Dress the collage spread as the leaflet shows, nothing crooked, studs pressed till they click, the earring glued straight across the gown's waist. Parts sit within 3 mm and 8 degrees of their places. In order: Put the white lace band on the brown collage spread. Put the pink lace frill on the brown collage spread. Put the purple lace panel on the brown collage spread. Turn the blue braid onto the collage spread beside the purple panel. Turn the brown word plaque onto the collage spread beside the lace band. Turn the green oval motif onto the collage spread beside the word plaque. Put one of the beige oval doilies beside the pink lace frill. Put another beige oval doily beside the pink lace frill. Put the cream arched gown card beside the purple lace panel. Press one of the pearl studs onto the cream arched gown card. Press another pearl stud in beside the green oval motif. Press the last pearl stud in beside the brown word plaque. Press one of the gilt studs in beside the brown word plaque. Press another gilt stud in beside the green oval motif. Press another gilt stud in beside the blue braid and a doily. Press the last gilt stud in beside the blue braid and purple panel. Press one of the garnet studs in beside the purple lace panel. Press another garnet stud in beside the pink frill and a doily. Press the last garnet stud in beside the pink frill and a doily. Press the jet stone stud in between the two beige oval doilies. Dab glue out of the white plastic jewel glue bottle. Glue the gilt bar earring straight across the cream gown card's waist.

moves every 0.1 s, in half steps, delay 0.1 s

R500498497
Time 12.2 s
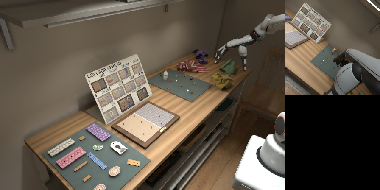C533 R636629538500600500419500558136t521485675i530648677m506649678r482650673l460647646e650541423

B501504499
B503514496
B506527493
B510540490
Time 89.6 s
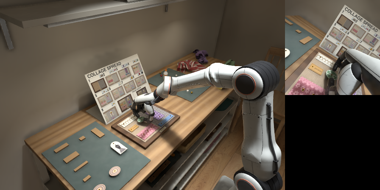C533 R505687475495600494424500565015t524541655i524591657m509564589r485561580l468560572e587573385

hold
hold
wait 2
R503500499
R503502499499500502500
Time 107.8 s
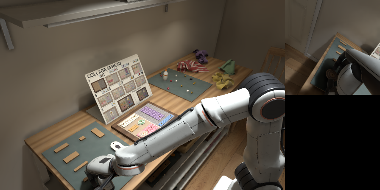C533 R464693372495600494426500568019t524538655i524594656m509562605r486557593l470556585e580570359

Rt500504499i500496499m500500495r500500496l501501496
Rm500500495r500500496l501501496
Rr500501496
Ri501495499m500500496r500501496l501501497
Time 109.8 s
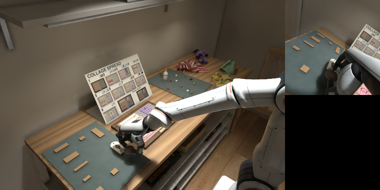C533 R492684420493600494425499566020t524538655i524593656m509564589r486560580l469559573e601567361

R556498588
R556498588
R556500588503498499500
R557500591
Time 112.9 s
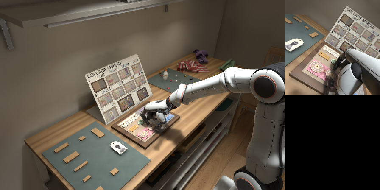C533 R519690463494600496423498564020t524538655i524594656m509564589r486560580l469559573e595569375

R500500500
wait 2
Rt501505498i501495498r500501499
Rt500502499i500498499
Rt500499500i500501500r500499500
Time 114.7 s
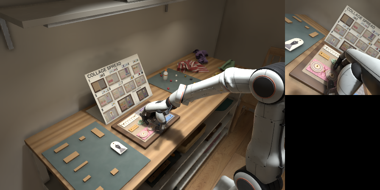C533 R519690463494600496423498564025t523534655i524599657m509561605r486557593l469556583e595569375

R501496498t500498500i500502500l501500501
R498480496500504500500i500503500
R494464494500508500500t500498500
R487468487500516500500
R483486482500522500500
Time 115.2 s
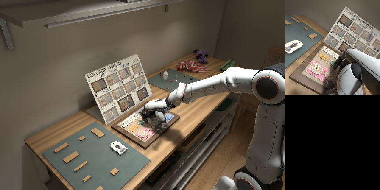C533 R518686463493600496425498566028t523533655i524601657m509562605r486557594l470556584e596568373

R479496481500522500500
R480498484500520500500
R482498483500520500500
R482498483500520500500
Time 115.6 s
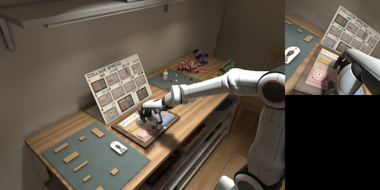C533 R514684459493600497437498577028t523532655i524602657m509562605r486557594l470556584e597568369

R482498483500518500500
R484498484500518500500
R484500484500520500500
R482500483500520500500
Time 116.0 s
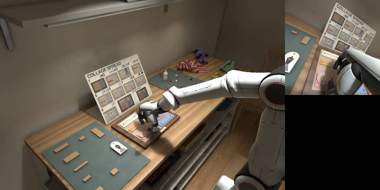C533 R510684456492600498447498585028t523532655i524602657m509562605r486557594l470556584e597568367

R479498481500524500500
R474498478498530499500
R471498475500534500500
R469500474500534500500
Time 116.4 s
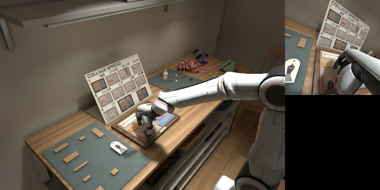C533 R505684451492600499466499594028t523532655i524602657m509562605r486557594l470556584e595568367

R466498472500536500500
R467500470498536499500
R467500470498536499500
R467500470498536499500
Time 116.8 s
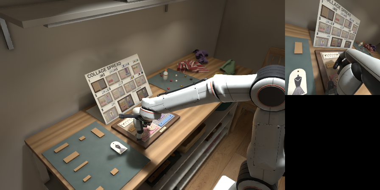C533 R499684446491600501489498599028t523532655i524602657m509562605r486557594l470556584e589569368

R467500470498536499500
R469500472497536501500
R469500472497536501500
R469500472498536499500
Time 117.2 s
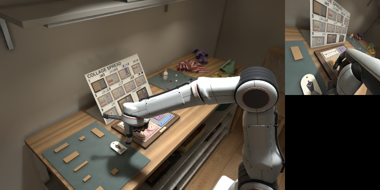C533 R491684439491600503521499598028t523532655i524602657m509562605r486557594l470556584e578571370

R467500470498536499500
R467502470497536501500
R467502473497534501500
R471500475498532499500
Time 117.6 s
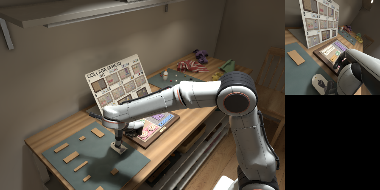C533 R483684433492600505547499588028t523532655i524602657m509562605r486557594l470556584e566576371

R474504478497528501500
R482514483497520501500
R492516490497512501500
hold
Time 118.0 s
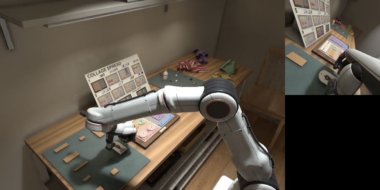C533 R477685429493600506565499576028t523532655i524602657m509562605r486557594l470556584e556582372

R503500499
hold
hold
hold
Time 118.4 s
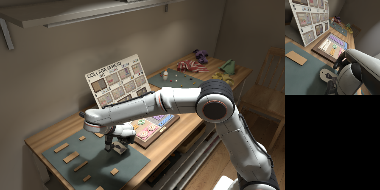C533 R477687428493600506566500575028t523532655i524602657m509562605r486557594l470556584e555583372

hold
R503496502
hold
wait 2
R504510501
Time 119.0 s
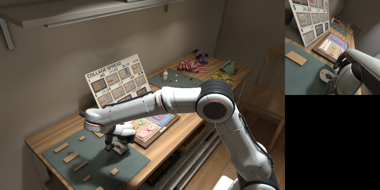C533 R477686428493600505566500575028t523532655i524602657m509562605r486557594l470556584e555583372

R504522501
R504526501
R502520501500500500500
R502514501
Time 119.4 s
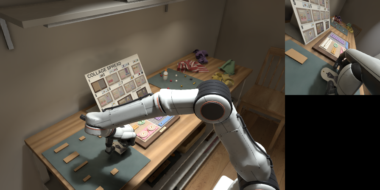C533 R477691428494600505566500575028t523532655i524602657m509562605r486557594l470556584e554584373

R503510499
R503504499
R503500499
hold
